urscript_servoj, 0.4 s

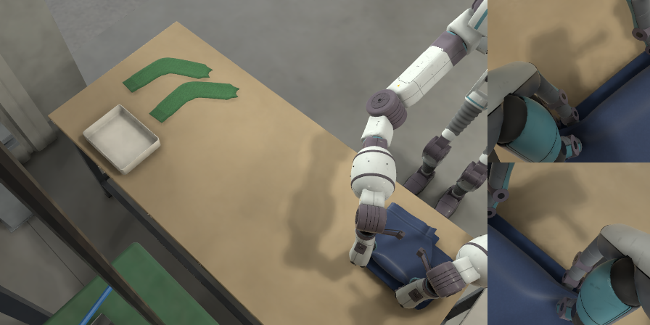R joints 92 11 -55 53 54 -87 24, 890 -24 59, -48 0 -88, 87 16 -47, 3, tips 24 49 152, 31 72 154, 6 71 154. L joints 89 20 -49 55 54 -89 14, 896 163 59, -48 1 -88, -86 18 47, 2, tips 24 -48 152, 35 -70 155, 6 -71 154. Torso joints 452. Base. Camera 1550 57 1677, -34 -35 -88, -69 72 -2
servoj([1.5988, 0.1945, -0.9630, 0.9247, 0.9390, -1.5177, 0.4229]) # right
rq_move(249) # right
set_thumb([0.024, 0.049, 0.152]) # right
set_index([0.031, 0.072, 0.154]) # right
set_middle([0.006, 0.071, 0.154]) # right
servoj([1.5530, 0.3471, -0.8500, 0.9624, 0.9363, -1.5453, 0.2444]) # left
rq_move(251) # left
set_thumb([0.024, -0.048, 0.152]) # left
set_index([0.035, -0.070, 0.155]) # left
set_middle([0.006, -0.071, 0.154]) # left
set_torso([0.452])
set_base([0.000, 0.000, 0.0000])

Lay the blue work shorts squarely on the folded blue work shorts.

servoj([1.6069, 0.1833, -0.9618, 0.8955, 0.9429, -1.5174, 0.4092]) # right
rq_move(203) # right
set_thumb([0.021, 0.031, 0.153]) # right
set_index([0.030, 0.087, 0.154]) # right
set_middle([0.006, 0.086, 0.154]) # right
servoj([1.5600, 0.3382, -0.8508, 0.9402, 0.9363, -1.5429, 0.2353]) # left
rq_move(205) # left
set_thumb([0.022, -0.031, 0.153]) # left
set_index([0.031, -0.086, 0.155]) # left
set_middle([0.006, -0.087, 0.154]) # left
